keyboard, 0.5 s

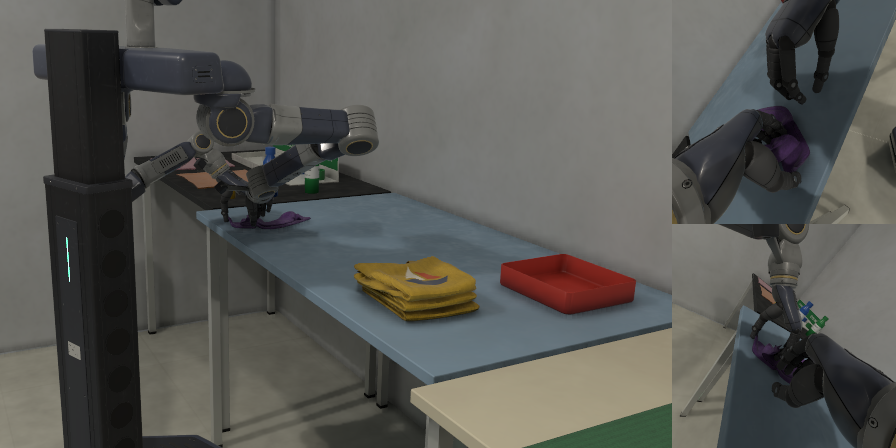R -216 516 2042, -6 91 42, -13 -42 90, 20, tips 15 29 124, 21 64 125, 4 65 125, -13 65 122, -28 67 109. L -264 541 2135, 2 100 0, -99 2 11, 61, tips 15 -9 125, 21 -86 125, 4 -85 125, -12 -84 122, -28 -87 109. Base. Camera 564, 1 25 97, 100 -2 0

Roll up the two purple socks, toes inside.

L> d2 r2 s1 l1 x1 index 0 1 0 ring 0 1 0 little 0 2 0
